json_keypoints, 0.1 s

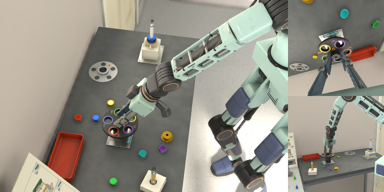R 636 -24 108, 44 -28 -85, 54 84 0, 29. Camera 817 684 1105, -22 -60 -77, -94 34 1
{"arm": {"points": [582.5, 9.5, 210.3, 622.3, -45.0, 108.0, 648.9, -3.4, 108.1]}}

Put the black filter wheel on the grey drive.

{"arm": {"points": [584.2, 8.9, 207.3, 624.7, -41.3, 104.1, 646.5, -7.1, 104.0]}}
